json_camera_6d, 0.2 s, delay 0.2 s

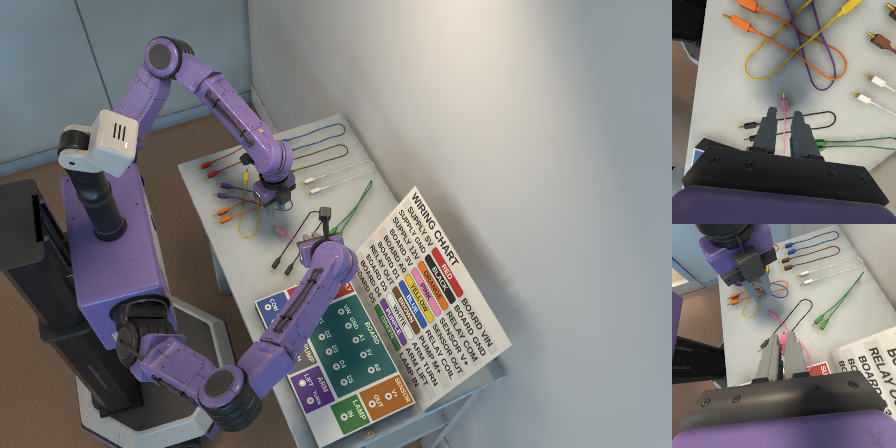R -57 37 1482, -27 -20 94, 95 -24 22, 10. L -154 -39 1612, -6 53 85, 75 -53 39, 22. Base. Camera 1454, 6 -53 -84
{"right": {"position": [-0.057, 0.037, 1.482], "rotation": [-0.183, -0.950, -0.254, 0.947, -0.240, 0.215], "gripper": 0.010}, "left": {"position": [-0.154, -0.039, 1.612], "rotation": [-0.655, -0.662, 0.365, 0.753, -0.530, 0.390], "gripper": 0.022}, "base": [0.000, 0.000, 0.000]}

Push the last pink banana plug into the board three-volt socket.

{"right": {"position": [-0.057, 0.037, 1.482], "rotation": [-0.183, -0.950, -0.254, 0.947, -0.240, 0.214], "gripper": 0.000}, "left": {"position": [-0.160, 0.001, 1.680], "rotation": [-0.797, -0.538, 0.275, 0.600, -0.656, 0.457], "gripper": 0.022}, "base": [0.000, 0.000, 0.000]}
